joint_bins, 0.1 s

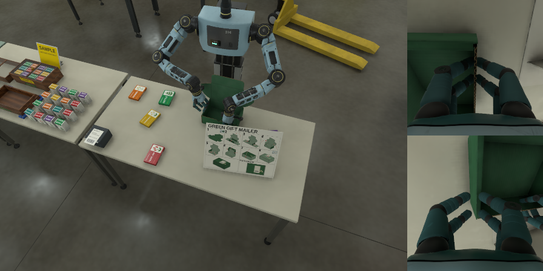R joints 46 36 -72 108 59 -78 -21, 399 -57 901, 2 24 -97, 7 97 24, 13, tips 19 -15 130, 19 14 130, -19 14 130, -19 -14 130. L joints 56 33 -82 87 62 -77 -129, 462 132 848, 0 -1 -100, 100 -8 0, 0, tips 18 6 129, 19 -6 129, -19 -6 130, -19 6 130. Torso joints 794. Base. Camera 1423 316 2190, -52 -20 -83, -29 96 -4

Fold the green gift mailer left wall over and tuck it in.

128 128 128 128 128 128 128 3 128 121 131 128 138 134 128 138 134 128 118 134 128 128 128 128 128 128 128 1 128 128 128 128 128 128 128 128 128 128 128 128 128 128 128 128
